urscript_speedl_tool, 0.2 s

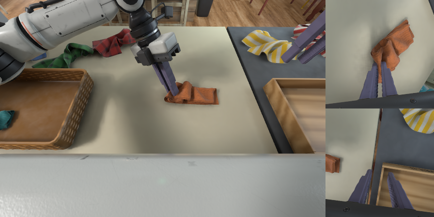R 355 229 290, -7 100 0, 100 7 -1, 39. L 32 340 264, 40 88 -27, 72 -48 -50, 8. Base. Head 0 60. Camera 1144, 0 87 50, 100 0 0

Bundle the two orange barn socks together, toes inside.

speedl(in_tool([0.000, 0.000, 0.000, 0.00, 0.00, 0.00]), a=5) # right
rq_move(178) # right
speedl(in_tool([-0.045, -0.056, -0.039, 0.00, 0.00, 0.00]), a=5) # left
rq_move(244) # left
set_base([0.000, 0.000, 0.00])
set_head([0.00, 0.00])
